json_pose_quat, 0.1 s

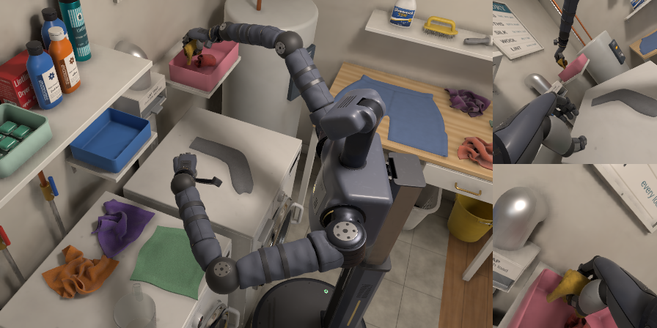R 635 -690 1217, 35 -17 -92, 83 -39 39, 15, tips 15 33 123, 21 62 125, 4 63 125, -12 60 122, -28 61 109. L 541 -123 1092, 6 -43 -90, -12 89 -44, 41, tips 15 -19 124, 21 -75 126, 4 -75 126, -13 -75 122, -28 -78 110. Base. Camera 334 937 2224, 1 -70 -71, -100 -8 6
{"right": {"position": [0.635, -0.690, 1.217], "rotation": [0.171, 0.827, 0.525, 0.106], "gripper": 0.015, "thumb": [0.015, 0.033, 0.123], "index": [0.021, 0.062, 0.125], "middle": [0.004, 0.063, 0.125], "ring": [-0.012, 0.060, 0.122], "little": [-0.028, 0.061, 0.109]}, "left": {"position": [0.541, -0.123, 1.092], "rotation": [0.014, -0.062, 0.973, -0.223], "gripper": 0.041, "thumb": [0.015, -0.019, 0.124], "index": [0.021, -0.075, 0.126], "middle": [0.004, -0.075, 0.126], "ring": [-0.013, -0.075, 0.122], "little": [-0.028, -0.078, 0.110]}, "base": [0.000, 0.000, 0.000]}

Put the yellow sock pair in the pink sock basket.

{"right": {"position": [0.640, -0.694, 1.197], "gripper": 0.000, "thumb": [0.015, 0.036, 0.122], "index": [0.021, 0.060, 0.124], "middle": [0.004, 0.062, 0.125], "ring": [-0.012, 0.059, 0.122], "little": [-0.028, 0.062, 0.109]}, "left": {"position": [0.540, -0.123, 1.092], "thumb": [0.015, -0.018, 0.124], "middle": [0.004, -0.075, 0.125], "little": [-0.028, -0.077, 0.109]}}
